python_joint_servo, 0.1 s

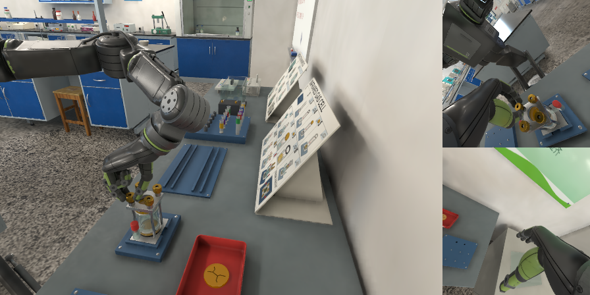R joints 117 37 -76 95 82 -98 56, 502 -149 422, 0 0 -100, 100 0 0, 96, tips 15 -12 123, 21 106 124, 4 106 125, -13 107 122, -28 104 102. L joints 94 40 -104 71 132 -104 -133, 447 233 135, -5 -15 -99, 95 30 -9, 11, tips 15 -34 124, 24 -60 125, 6 -60 125, -10 -43 56, -22 -41 51. Torso joints 448. Base. Camera 787 -55 467, -38 79 -48, 90 44 1
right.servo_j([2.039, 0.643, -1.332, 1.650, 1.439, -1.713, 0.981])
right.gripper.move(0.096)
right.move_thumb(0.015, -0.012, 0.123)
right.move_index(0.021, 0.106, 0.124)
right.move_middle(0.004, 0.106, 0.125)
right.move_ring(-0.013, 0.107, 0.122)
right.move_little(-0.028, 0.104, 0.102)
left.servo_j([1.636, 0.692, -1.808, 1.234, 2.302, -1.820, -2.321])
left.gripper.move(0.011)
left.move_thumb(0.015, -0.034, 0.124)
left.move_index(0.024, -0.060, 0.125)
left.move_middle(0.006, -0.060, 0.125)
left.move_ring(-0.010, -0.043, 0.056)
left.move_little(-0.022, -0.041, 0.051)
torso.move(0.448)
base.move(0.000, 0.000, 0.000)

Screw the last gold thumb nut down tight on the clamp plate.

right.servo_j([2.041, 0.642, -1.331, 1.649, 1.440, -1.714, 0.981])
left.servo_j([1.635, 0.644, -1.805, 1.211, 2.247, -1.893, -2.409])
left.gripper.move(0.000)
left.move_thumb(0.015, -0.035, 0.124)
left.move_index(0.024, -0.059, 0.125)
left.move_middle(0.006, -0.059, 0.125)
left.move_little(-0.021, -0.041, 0.052)
